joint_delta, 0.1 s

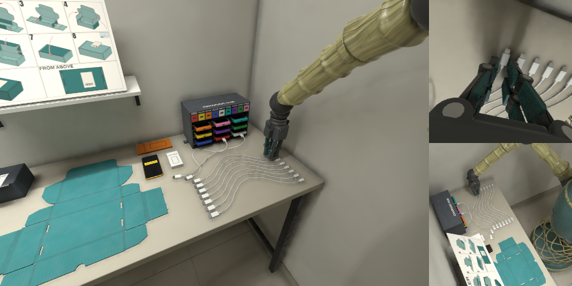R joints 138 10 10 93 -19 -47 77, 808 -223 33, 0 0 -100, -89 -45 0, 18. Torso joints 484. Base. Camera 139 2 531, 83 3 -56, 3 -100 0

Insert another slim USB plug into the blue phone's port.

R494498499501500509500500 B500500500
